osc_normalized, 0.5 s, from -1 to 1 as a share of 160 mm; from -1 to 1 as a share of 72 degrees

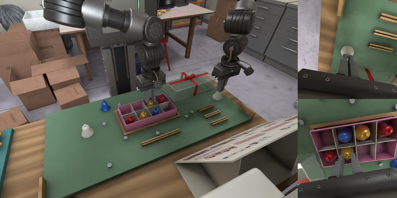R 473 -3 77, 0 0 -100, 11 -99 0, 20. L 523 323 74, 0 0 -100, 3 -100 0, 5. Base. Camera 963 -211 540, -70 29 -66, 38 93 0

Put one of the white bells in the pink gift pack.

[0.046, -0.421, 0.206, 0.000, 0.000, 0.000, 0.57, 0.005, -0.563, 0.199, 0.000, 0.000, 0.000, 1.00, 0.000, 0.000, 0.000]
